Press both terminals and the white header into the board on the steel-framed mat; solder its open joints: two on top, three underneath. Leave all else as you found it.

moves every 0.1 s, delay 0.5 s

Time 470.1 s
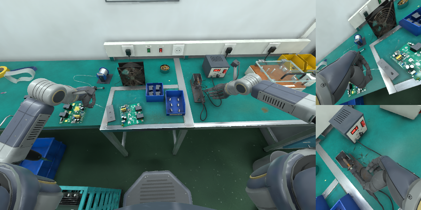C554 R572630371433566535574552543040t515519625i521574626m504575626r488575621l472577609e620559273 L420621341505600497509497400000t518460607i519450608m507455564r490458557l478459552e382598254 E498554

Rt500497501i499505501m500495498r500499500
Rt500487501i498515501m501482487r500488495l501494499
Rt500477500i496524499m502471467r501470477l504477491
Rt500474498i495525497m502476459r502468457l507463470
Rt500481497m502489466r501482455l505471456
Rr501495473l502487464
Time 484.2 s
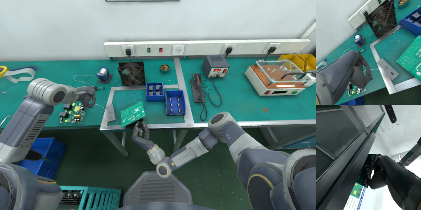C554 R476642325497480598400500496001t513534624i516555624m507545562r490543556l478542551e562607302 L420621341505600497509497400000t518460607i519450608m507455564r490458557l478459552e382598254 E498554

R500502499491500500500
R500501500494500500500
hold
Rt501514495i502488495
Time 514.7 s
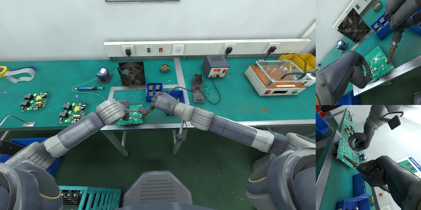C554 R499623341474572564413454517008t522539623i520567626m503559626r488555621l473555609e607596275 L461635332495600497506497400000t518460607i519450608m507455564r490458557l478459552e397606275 E498554

hold
hold
hold
hold
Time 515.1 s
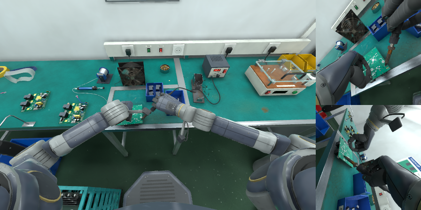C554 R499623341474572564413454517008t522539623i520567626m503559626r488555621l473555609e608596275 L463636332495600496506497400000t518460607i519450608m507455564r490458557l478459552e398607276 E498554

R500502498
R501505498
R501504498
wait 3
R500500498 L501501499
R500501497 L502503499
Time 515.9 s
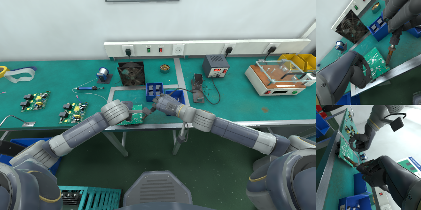C554 R500625341474572564413454517008t522539623i520567626m503559626r488555621l473555609e608597274 L463636332495600496506497400000t518460607i519450608m507455564r490458557l478459552e398607276 E498554

R501501497 L502504498
R501501499 L502503498e499498501
R500501499
Rt496532483i500478492r500498500l499501500
hold
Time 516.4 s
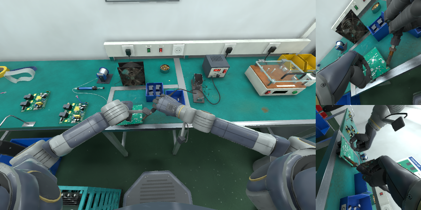C554 R500625340474572564413454517008t522539623i520567626m503559626r488555621l473555609e608597273 L463637332495600496506497400000t518460607i519450608m507455564r490458557l478459552e398607275 E498554

hold
Rr500496499
hold
hold
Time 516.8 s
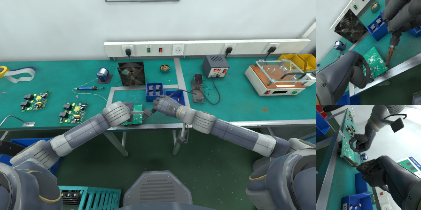C554 R500626340474572564413454517008t522539623i520567626m503559626r488555621l473555609e607598272 L464638332495600496506497400000t518460607i519450608m507455564r490458557l478459552e398607276 E498554

R499499500r501496498
R498500501
R499500501
hold
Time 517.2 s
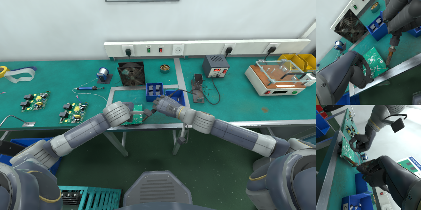C554 R500626340474572564413454517008t521539624i520567626m503559627r488555622l472555609e607598272 L464638332495600496506497400000t518460607i519450608m507455564r490458557l478459552e398607276 E498554

L500501499
hold
hold
hold
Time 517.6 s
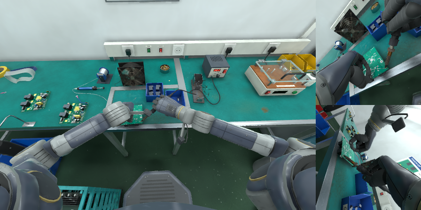C554 R499626340474572564413454517008t522539624i519567626m503559627r488554621l472555609e607598273 L464638332495600496506497400000t518460607i519450608m507455564r490458557l478459552e398607276 E498554

R500500499 L502501499
R501501500
L502501499
R501500499
hold
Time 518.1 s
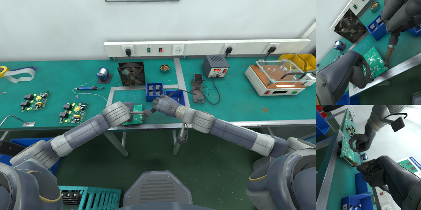C554 R499626341474572564413454517008t522539624i519567626m503559626r488554621l472555609e607598273 L464638332495600496506497400000t518460607i519450608m507455564r490458557l478459552e398607276 E498554

hold
hold
hold
hold
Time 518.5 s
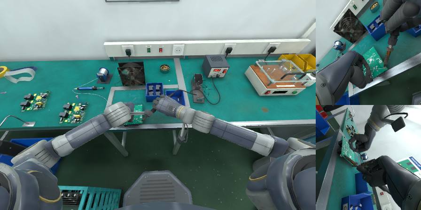C554 R500627341474572564413454517008t522539624i519567626m503559626r488554621l472555609e607598273 L464639332495600496506497400000t518460607i519450608m507455564r490458557l478459552e399607276 E498554

hold
R500499498
hold
hold
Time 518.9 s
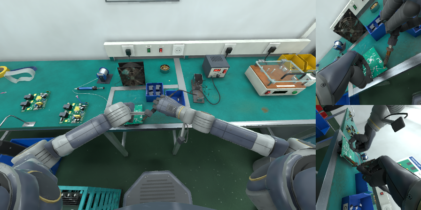C554 R500627341474572564413454517008t522539624i519567626m503559626r488554621l472555609e607598273 L464639332495600496506497400000t518460607i519450608m507455564r490458557l478459552e399607276 E498554

hold
hold
hold
hold
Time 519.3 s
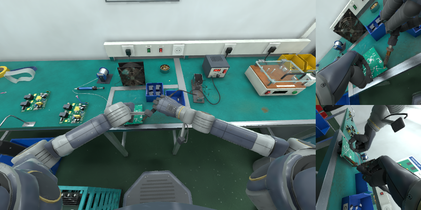C554 R500627341474572564413454517008t522539624i519567626m503559626r488554621l472555609e607598273 L464639332495600496506497400000t518460607i519450608m507455564r490458557l478459552e399607276 E498554

hold
R501500499 L498497500
L495494500
L494493500
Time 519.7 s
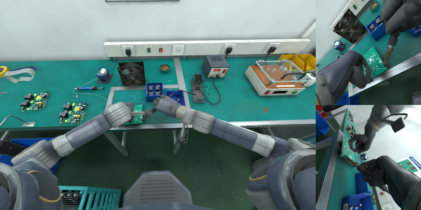C554 R500627340474572564413454517008t522539624i519567626m503559626r488554621l472555609e607598273 L464639332495600496506497400000t518460607i519450608m507455564r490458557l478459552e399607276 E498554

L496494500
hold
R500499499
R500496499 L500499499
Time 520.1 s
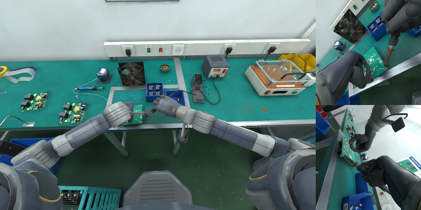C554 R500627340474572564413454517008t522539623i519567626m503559626r488554621l472555609e607598272 L464638332495600496506497400000t518460607i519450608m507455564r490458557l478459552e398607276 E498554

R501493500
R503491501
R505491501
R503494500
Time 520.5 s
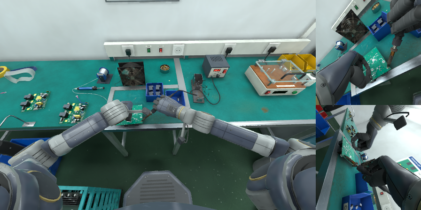C554 R500627340474572564413454517008t522539623i519567626m503559626r488554621l472555609e607598272 L462637332495600496506497400000t518460607i519450608m507455564r490458557l478459552e398607276 E498554

Rt496531484i501478493
R500499499
hold
hold
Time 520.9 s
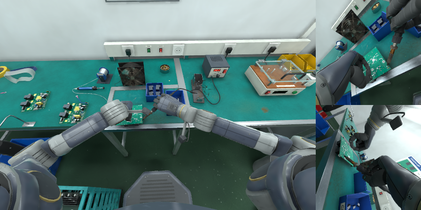C554 R501624341474572564413454517008t522539624i519567626m503559626r488554621l472555609e609594274 L462636332495600496506497400000t518460607i519450608m507455564r490458557l478459552e398607276 E498554

hold
hold
R500501499 L503501499
R499503499 L506501499
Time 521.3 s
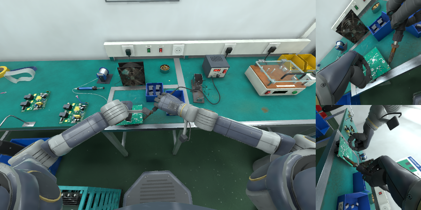C554 R502623341474572564413454517009t522539624i521566626m503559627r488555621l472555609e609594274 L462636332495600496506497400000t518460607i519450608m507455564r490458557l478459552e398607276 E498554

hold
hold
L500500499
Ri500479493
hold
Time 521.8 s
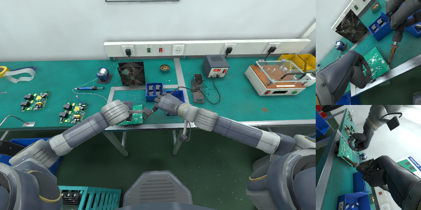C554 R502624341474572564413454517009t521539624i521566626m503559627r488555621l472555609e609594274 L463637332495600496506497400000t518460607i519450608m507455564r490458557l478459552e398607276 E498554

hold
hold
R498501499i499481493 L501500499
R496503499 L502501499
R497503499 L502502498
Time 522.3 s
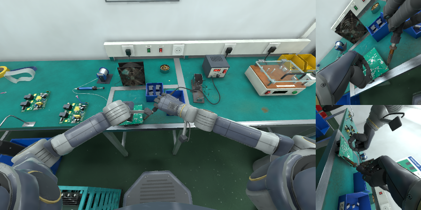C554 R501624341474572564413454517009t521539624i522566626m503559627r488555622l472555609e609595274 L464637332495600496506497400000t518460607i519450608m507455564r490458557l478459552e399607277 E498554

R499502499 L502501498
hold
hold
hold
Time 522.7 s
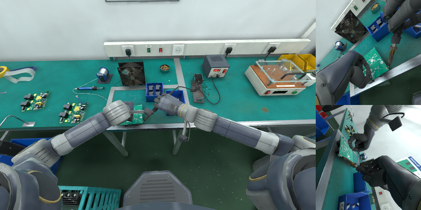C554 R501624341474572564413454517009t521539624i522566626m503559627r488555622l472556609e608596274 L464637332495600496506497400000t518460607i519450608m507455564r490458557l478459552e399607277 E498554

hold
hold
R499500500 L500500499
hold
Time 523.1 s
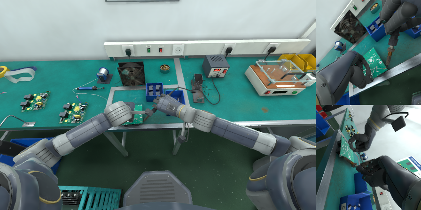C554 R500625341474572564413454517009t521539624i522566626m503559627r488555622l472556609e608596273 L465638332495600496506497400000t518460607i519450608m507455564r490458557l478459552e399607277 E498554

R499500500 L500500500
hold
L501500499
R500499499 L501501499
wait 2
Rt497532483i499481494r500494497
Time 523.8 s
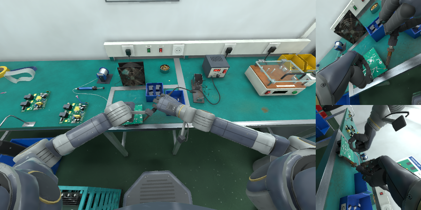C554 R500626342474572564413454517009t521539624i522566626m503559627r488556622l472556609e607597274 L465638332495600496506497400000t518460607i519450608m507455564r490458557l478459552e399607277 E498554

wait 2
R499499500 L500500498
R499500501 L500501498
R499500501 L501501499
hold
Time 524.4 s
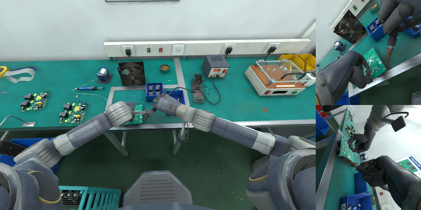C554 R500626342474572564413454517009t522539624i522566626m503559627r488555622l472556609e608597274 L465638332495600496506497400000t518460607i519450608m507455564r490458557l478459552e400608277 E498554

hold
hold
hold
hold
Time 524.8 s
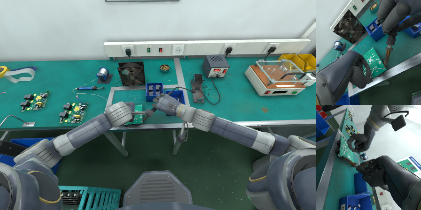C554 R500626342474572564413454517009t522539624i522566626m503559627r488555621l472556609e607597275 L465639332495600496506497400000t518460607i519450608m507455564r490458557l478459552e400608277 E498554

hold
hold
hold
R500499500
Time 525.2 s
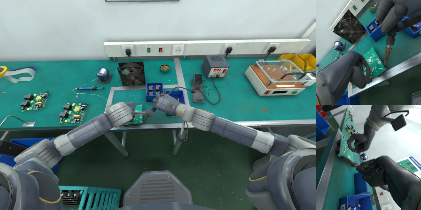C554 R500626342474572564413454517009t521539624i522566626m503559627r488555622l472556609e607596275 L466639332495600496506497400000t518460607i519450608m507455564r490458557l478459552e400608277 E498554

hold
hold
hold
hold
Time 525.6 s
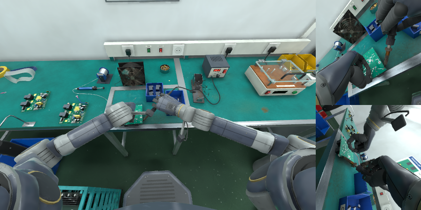C554 R500626342474572564413454517009t521539624i522566626m503559627r488555622l472556609e607596275 L466639332495600496506497400000t518460607i519450608m507455564r490458557l478459552e400608277 E498554

hold
hold
hold
Rt498532483r501493497
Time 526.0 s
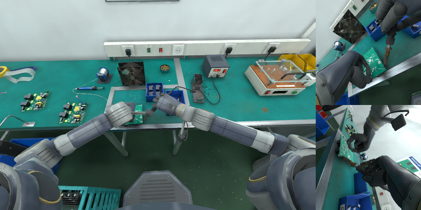C554 R500625342474572564413454517009t521539624i522566626m503559627r488555622l472556609e607596275 L466639332495600496506497400000t518460607i519450608m507455564r490458557l478459552e400608277 E498554

hold
hold
L498497499
R500500498 L496494499
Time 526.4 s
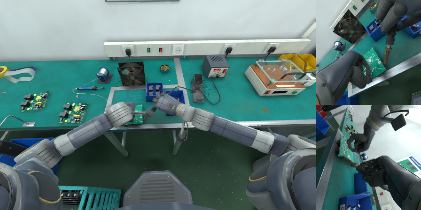C554 R500625342474572564413454517009t522539624i522566626m503559627r488555622l472556609e607596275 L466639332495600496506497400000t518460607i519450608m507455564r490458557l478459552e400608277 E498554

L496493500
L497494500
hold
R500499499 L499499499
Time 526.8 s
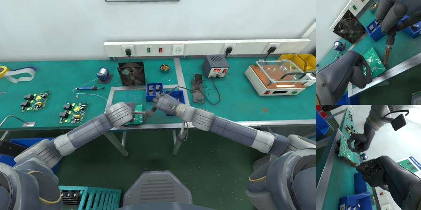C554 R500625342474572564413454517009t522539624i522566626m503559627r488555621l472556609e607596275 L466639332495600496506497400000t518460607i519450608m507455564r490458557l478459552e400608277 E498554

R500497500 L499499499
R501494500
R503492501
R504491501
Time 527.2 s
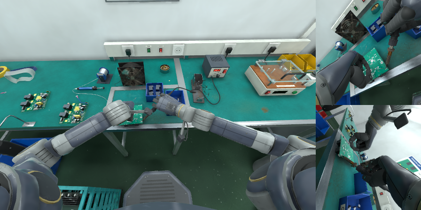C554 R500626342474572564413454517009t522539624i522566626m503559627r488555621l472556609e607597274 L464636332495600496506497400000t518460607i519450608m507455564r490458557l478459552e399607277 E498554

R503493500
hold
hold
hold
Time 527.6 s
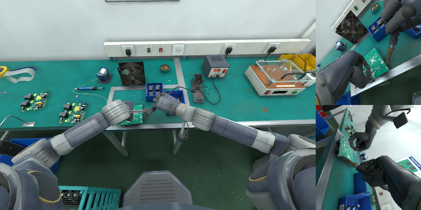C554 R500624342474572564413454517009t522539624i522566626m503559627r488555621l472556609e608595275 L464636332495600496506497400000t518460607i519450608m507455564r490458557l478459552e399607277 E498554

hold
hold
hold
R503491500 L498494499
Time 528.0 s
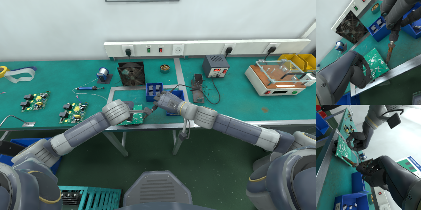C554 R501622343474572564413454517009t522539624i522566626m503559627r488555621l472556609e609593276 L464636332495600496506497400000t518460607i519450608m507455564r490458557l478459552e399607277 E498554

R507482500500501500500 L496488499
R509476500498504500500 L494485500e495492504
R510472501496508501500 L492486500
R510468502494512501500e502488508 L488487501
R510466502493515502500e499490512 L485489501500501499500
R510466502493516502500 L483492503
R511466503492516502500 L481494504501500498500
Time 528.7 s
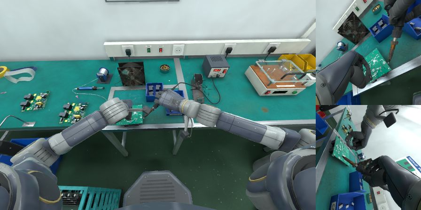C554 R503617343475573564413454518009t522539624i522566626m503559627r488555621l472556609e611590277 L463633332495600496506497400000t518460607i519450608m507455564r490458557l478459552e398606277 E498554

R511465503492516502500 L480495504
R511466503492517502500 L481495503501500499500
R512467502492517502500 L481495504501500499500
R514469503492516502500e492472521 L480495504500500498500e490495486
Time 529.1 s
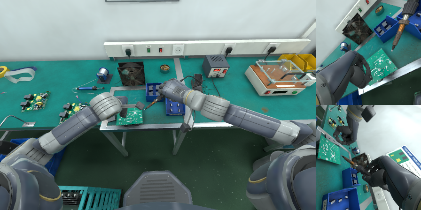C554 R509602344487579560421455542009t522539624i522566626m503559627r488555621l472556609e611583281 L456627333496600496505497400000t518460607i519450608m507455564r490458557l478459552e394603275 E498554

R516473503492516502500e494472516 L480495504500500498500
R517476503492516503500e494476512 L480495504
R519480503492515504500 L481495504501500499500
R521484504491515505500 L481495504501501498500
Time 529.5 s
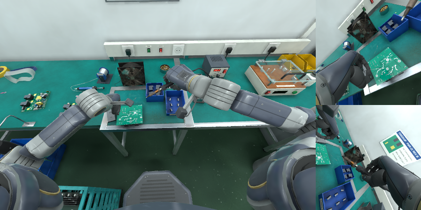C554 R514588345497586551436459565009t522539624i522566626m503559627r488555621l472556609e608575291 L448625335498600498506498400000t518460607i519450608m507455564r490458557l478459552e390603268 E498554

R523486504491515505500 L481495504
R523487503491515505500t499532483i498480494r501493496 L480495504501500499500
R523487503491515505500 L480495504501500498500
R523487503491515505500 L481495504
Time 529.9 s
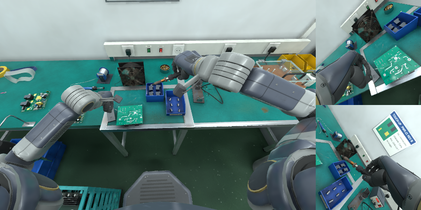C554 R522577347503592540456466583009t522539624i522566626m503559627r488555621l472556609e606565296 L439623338501600498505498400000t518460607i519450608m507455564r490458557l478459552e386601262 E498554

R523488503492515504500i500479493r501495498e501487499 L481495504500500499500
R523488503492515504500e502487499 L481495504501500498500
R523488503491515505500e502487498 L480495504501500498500e499498495
R524488503491515506500e504483494 L480495504e495494495
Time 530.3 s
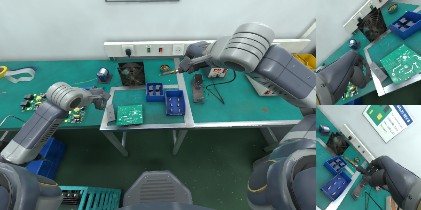C554 R532572348503597525479476595008t522539624i520567626m503559626r488554620l472556609e607561296 L431621340504600499504499400000t518460607i519450608m507455564r490458557l478459552e384600257 E498554

R526489503491515505500e507479489 L481495504500500499500e494493495
R527492503492515506500e509479485 L481495504501500498500e496495496
R530497503493515507500e511486482 L483495503
R534501503494515507500e511495482 L485496502500500499500
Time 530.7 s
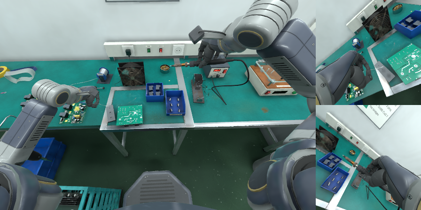C554 R542567349500599512502488599008t523539623i521567626m503559626r489554621l472556609e608556295 L422620342506600500504500400000t518460607i519450608m507455564r490458557l478459552e383599254 E498554

R535504504495514507500 L492497501
R535508504495513508500 L498499500
R535510503496513508500
R535511502497512507500
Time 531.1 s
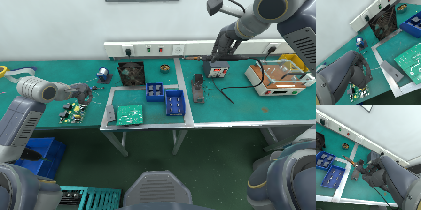C554 R552564350493600501523500597008t523539623i521567626m503559626r489554621l472556609e611549291 L415618344508600500504500400000t518460607i519450608m507455564r490458557l478459552e381597252 E498554

R535510502497512507500t497532483r500496498e508512485
R534510503497512508500e506509486
R532510503497512507500
R529509502497510506500
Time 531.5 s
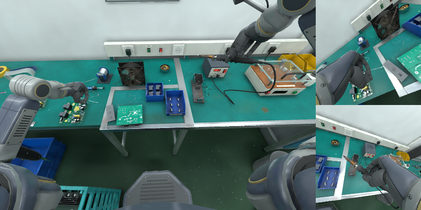C554 R568567352479598496544513589008t523539623i521567626m503559626r489554621l472556609e616552282 L412617345509600500504500400000t518460607i519450608m507455564r490458557l478459552e381596251 E498554

R522506501498508505500
R515504500498505503500
R507502499499503501500
R502500499
